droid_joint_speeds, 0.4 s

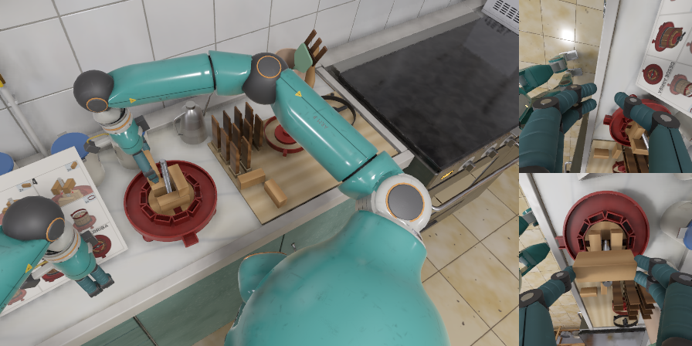R joints 116 33 -88 66 -71 99 -103, 518 -64 234, -8 -18 -98, 93 -37 -1, 72, tips 0 -45 146, 12 44 146, -12 44 146. L joints 106 72 -78 118 -72 82 57, 400 166 221, 2 -9 -100, 98 -19 4, 22, tips 0 20 145, 12 -19 147, -12 -19 146. Torso joints 475. Base. Camera 26 197 924, 33 -48 -81, -77 -64 6

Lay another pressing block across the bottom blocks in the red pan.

[-0.22, -0.04, -0.07, 0.11, -0.14, -0.23, 0.08, 0.55, 0.000, 0.000, 0.000, 0.000, 0.000, 0.000, 0.000, 0.000, 0.000, 0.00, 0.00, 0.00, 0.00, 0.00, 0.00, 0.00, 0.82, 0.000, 0.000, 0.000, 0.000, 0.000, 0.000, 0.000, 0.000, 0.000, 0.000, 0.000, 0.000, 0.000]
